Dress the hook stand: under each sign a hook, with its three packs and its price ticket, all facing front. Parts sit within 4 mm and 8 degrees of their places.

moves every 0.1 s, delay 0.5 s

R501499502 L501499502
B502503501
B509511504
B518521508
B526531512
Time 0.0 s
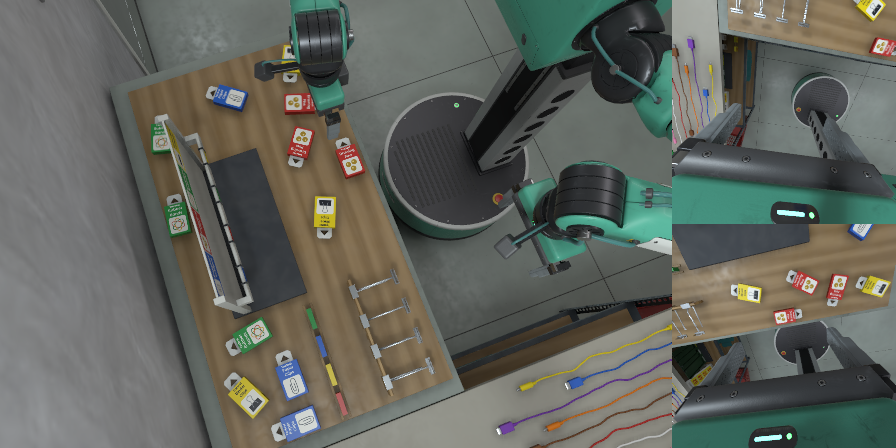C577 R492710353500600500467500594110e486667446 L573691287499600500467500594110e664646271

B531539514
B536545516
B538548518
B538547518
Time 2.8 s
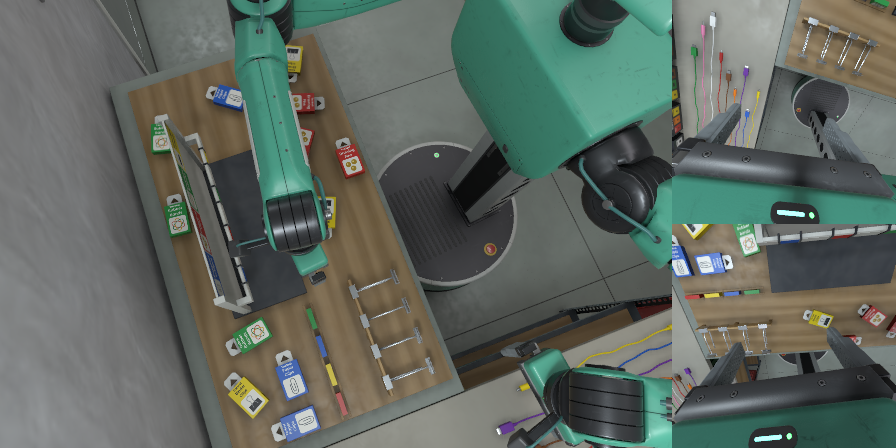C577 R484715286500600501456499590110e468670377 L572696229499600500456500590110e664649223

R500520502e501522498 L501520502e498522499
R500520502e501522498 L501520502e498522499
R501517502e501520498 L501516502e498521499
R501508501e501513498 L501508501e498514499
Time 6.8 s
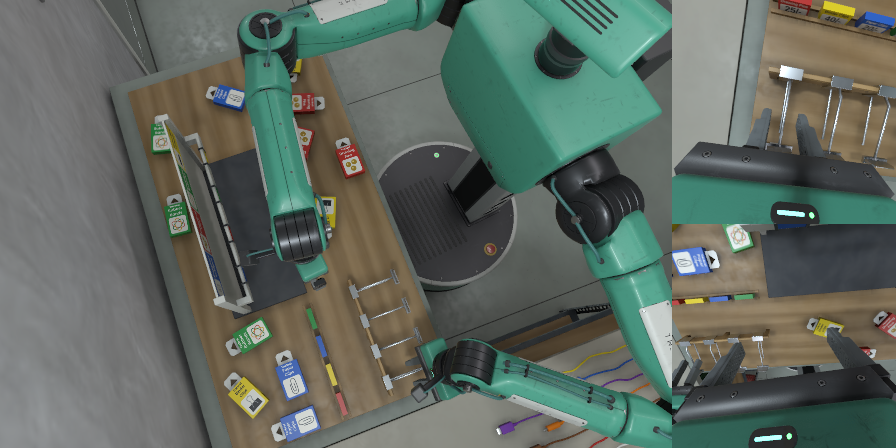C577 R484736286500600501456500590110e468693377 L540775229465593487465499594033e649716211

L497509500
L499504501
L500501501
hold
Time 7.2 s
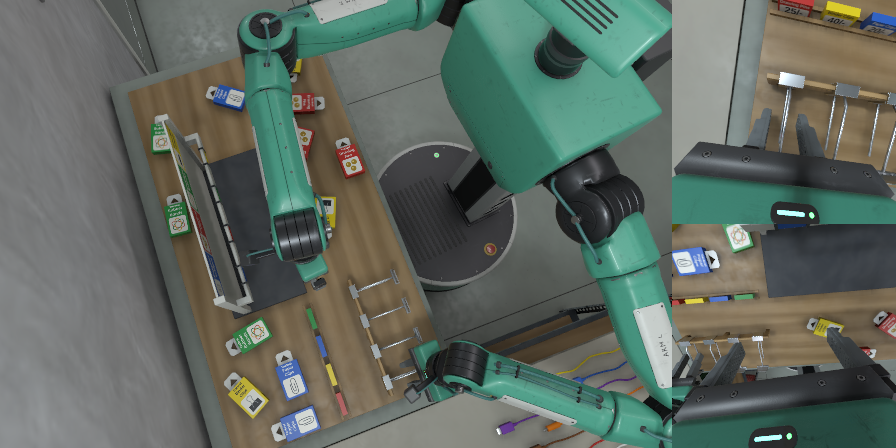C577 R484736286500600501456500590110e468693377 L537780228465593487465500594033e646722211

hold
hold
R502499501
R504499500498502498500
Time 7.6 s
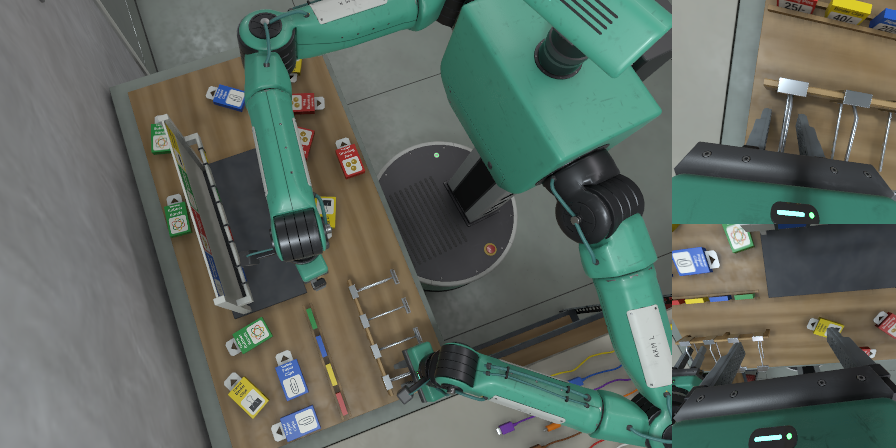C577 R484736286500600501456500590110e468693377 L535785227465593487465500594033e644726211

R507499499497504495500e499501503
R510499498496506493500e499499503
R514497497494508491500e498500504
R519496495493510488500e497501507
R522494494493512484500e497501507
R525491493492515481500e496501510
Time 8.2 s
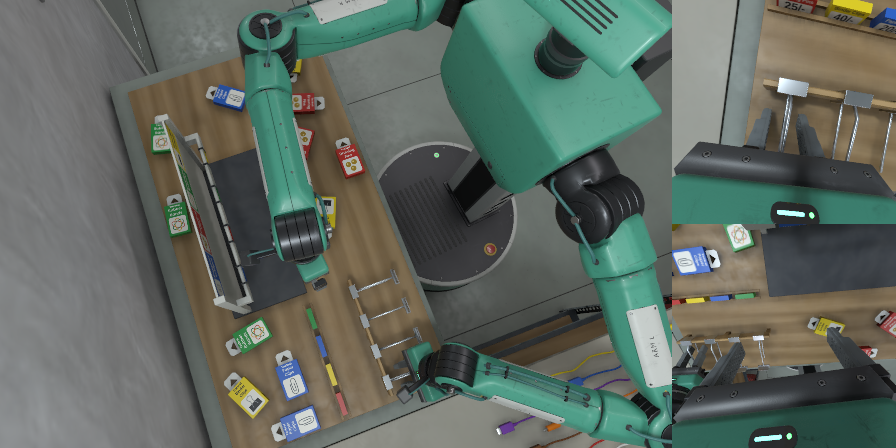C577 R485736285501600500457501590110e468693377 L535785227465593487465500594033e644726211

R526486492492518479500e495503513
R527480491493520475500e495503514
R527475491495522471500e495503515
R526469490496524468500e495502516
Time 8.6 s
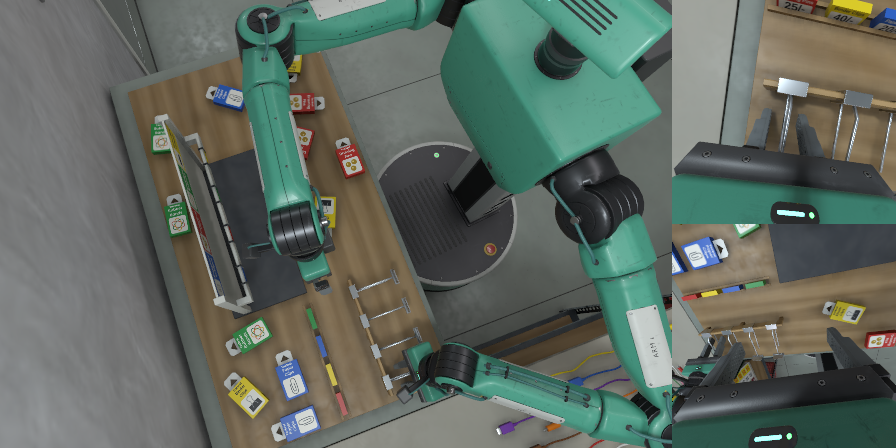C577 R491736283514599491469513594110e467693380 L535785227465593487465500594033e644726211

R523462490498526465500e495502517
R518456490500528460500e495501519
R510452490502529457500e495503520
R501448491504529454500e495505522
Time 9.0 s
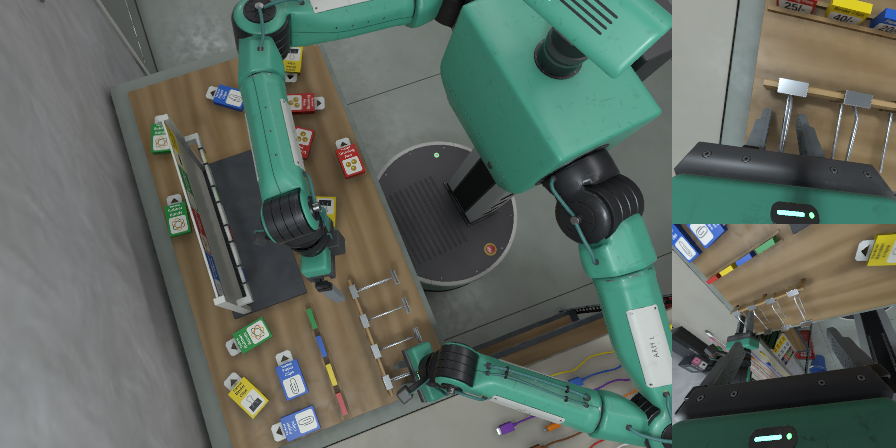C577 R502730279540588473502529596110e465693386 L535785227465593487465500594033e644726211

R491446493507529450500e495505524
R479448494509529447500e496504523
R468452496511529443500e497503523
R457460500512528441500e497506526
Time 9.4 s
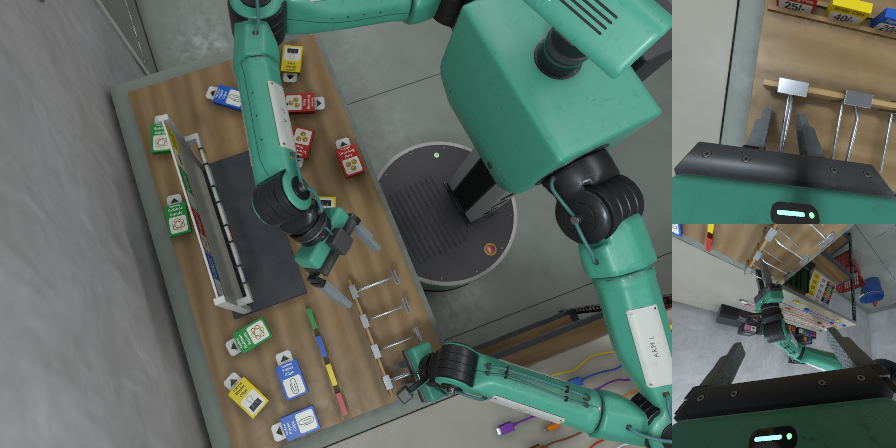C577 R511715274564559450552516584110e463693394 L535785227465593487465500594033e644726211

R447469504512527439500e498505525
R440481509511527438500
R436495515511527439500
R433506523511527439500
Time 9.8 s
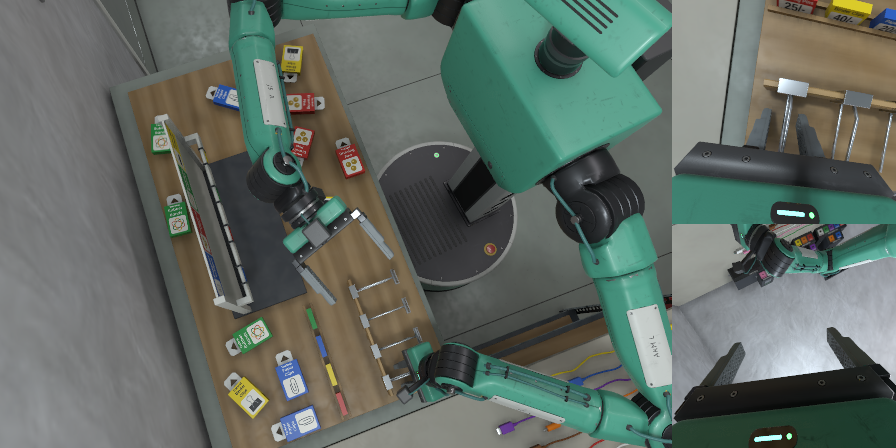C577 R507692270563517424575459552110e461693404 L535785227465593487465500594033e644726211

R431517533510528441500
R433526544509530446500
R439534555509531450500
R451540561509530454500
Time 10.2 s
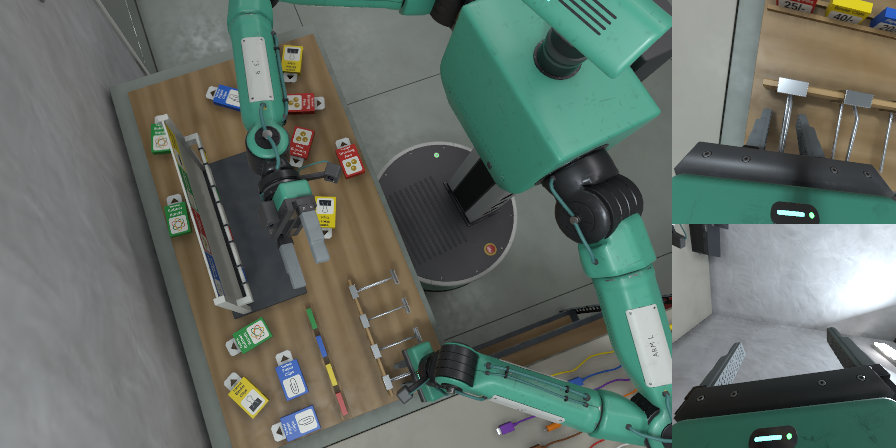C577 R485680270527490404521404516110e460694416 L535785227465593487465500594033e644727211

R463545566510530456500
R477547569511529459500
R489548572511528460500
R501545573512527463500
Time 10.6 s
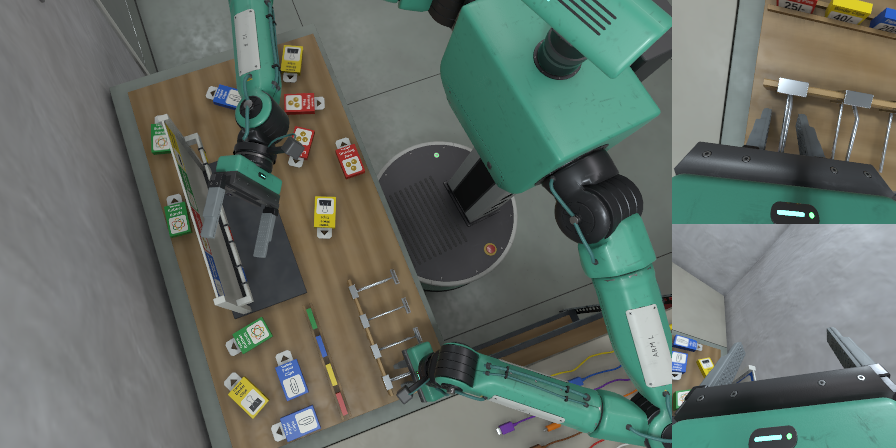C577 R456686284479503402442419510110e461696430 L535785227465593487465500594033e644727211

R511541572513525466500
R519536569514523469500
R524531565514521473500
R528525562515520475500
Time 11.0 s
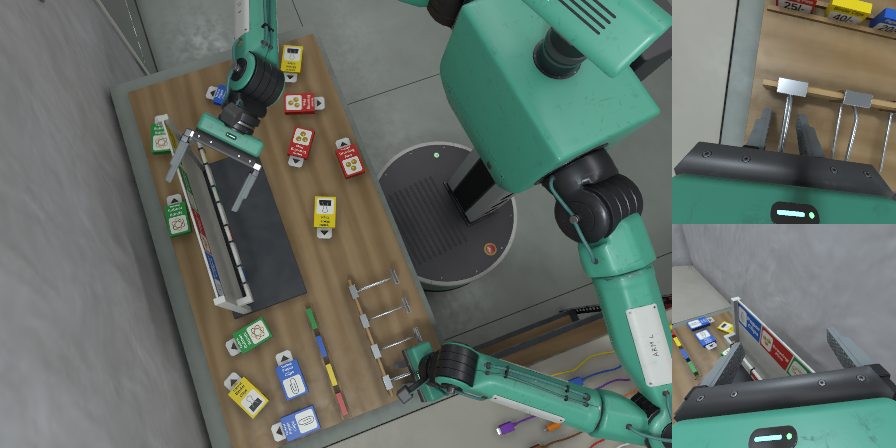C577 R439706312452541422413468536110e465697447 L535785227465593487465500594033e644727211

R530519557514518478500
R530514552513515481500
R528510547513512483500
R527507541512510485500
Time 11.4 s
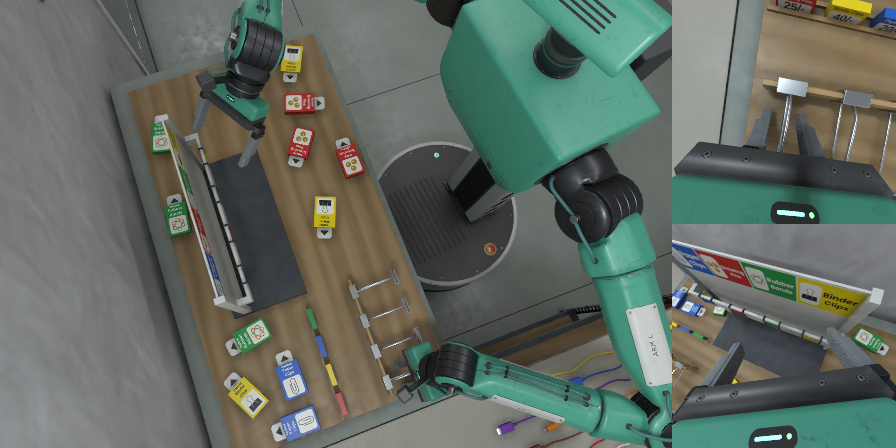C577 R442724342459577451425502566110e470698462 L535785227465593487465500594033e644727211

R524504534510509488500
R520501528509507491500e505503508
R516500522507505493500e503505504
R511500516505503494500e502503502
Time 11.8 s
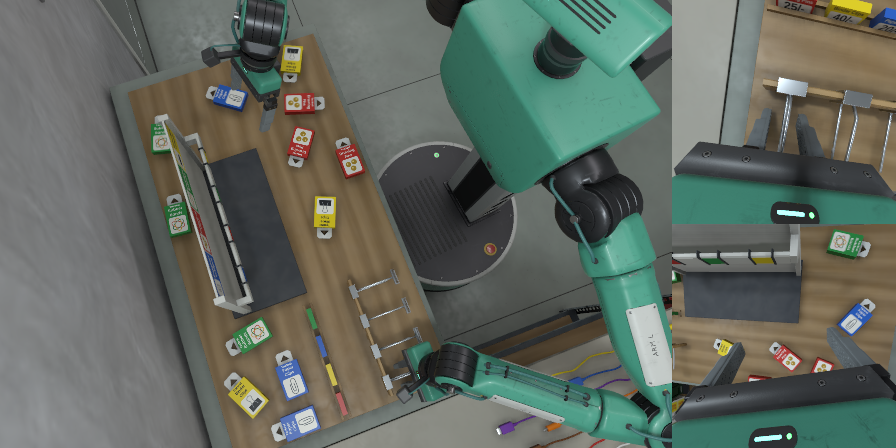C577 R455734368478595477448508585110e476698472 L535785227465593487465500594033e644727211

R507499510503502497500e502500503
R504499505502501499500
hold
hold
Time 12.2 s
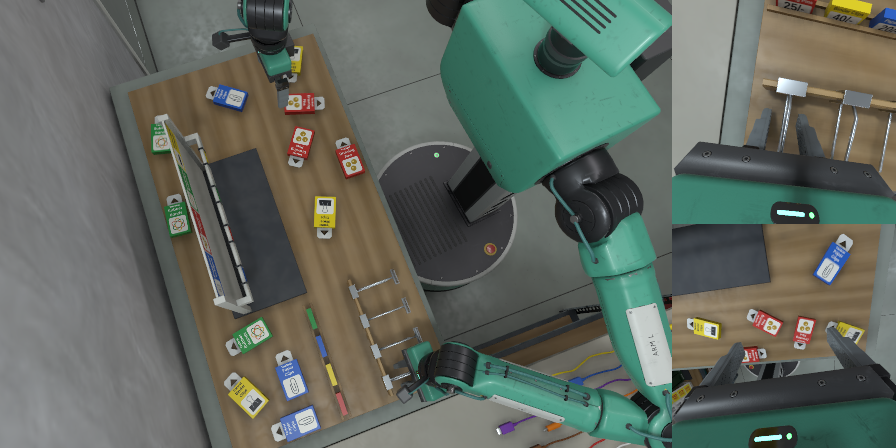C577 R465736383494600494462503592110e480698477 L535785227465593487465500594033e644727211

R500499500500500500460 L501499501500500500466
R500499500500500500460
R501499501500500500460
R501500501499500500481
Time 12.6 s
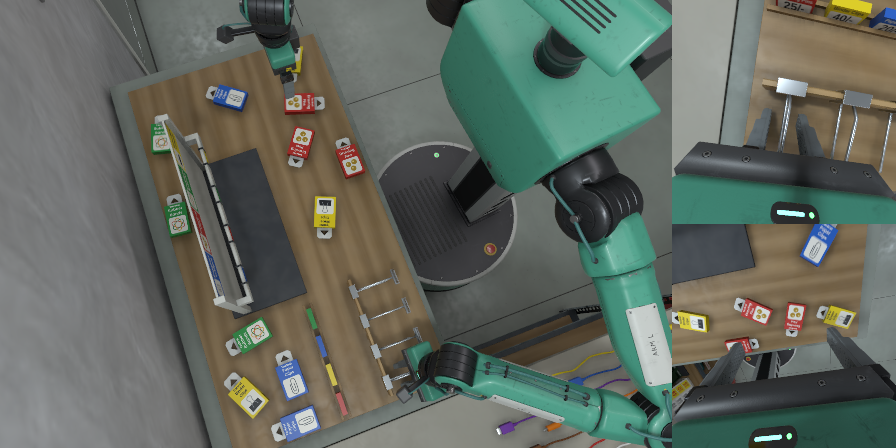C577 R469736388500600500465500594110e481699479 L535785227465593487465500594033e644727211

hold
R502504498500497500500 L500497500
R503510494502492500500 L500493500
R504523488503484499500 L500486501
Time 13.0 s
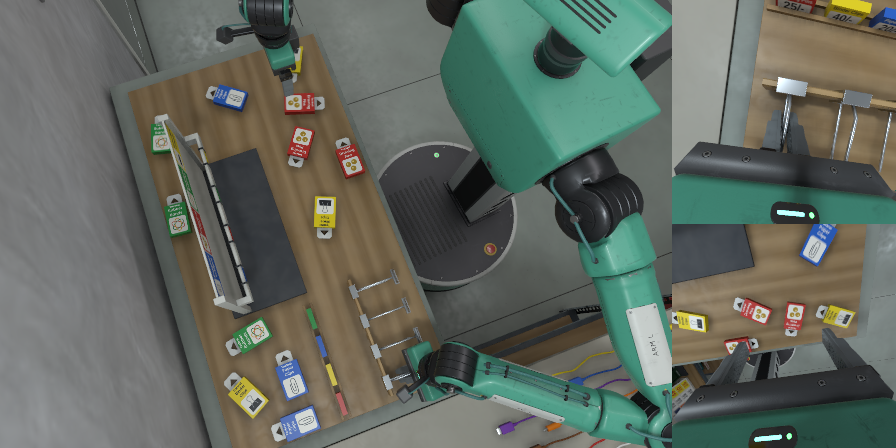C577 R469736388500600500465500594087e481699478 L535785227465593487465500594003e644727211

R506537481504474498500 L499480502
R508548475505467497500 L493475508
R510555471506462496500 L485473516
R509555471505462495500e479519458 L473474526
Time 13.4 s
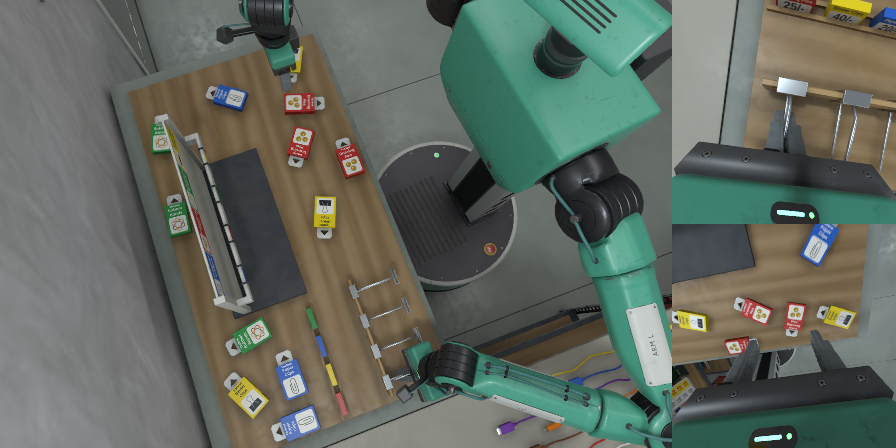C577 R469737388500600500464500593068e481699479 L535784227465593487465500594003e644727211

R509551473504465495500 L465476537e442540502
R507539480503473496500 L460477545
R505525488502483497500 L458478547
R504513494501490499500 L457479549500501500500
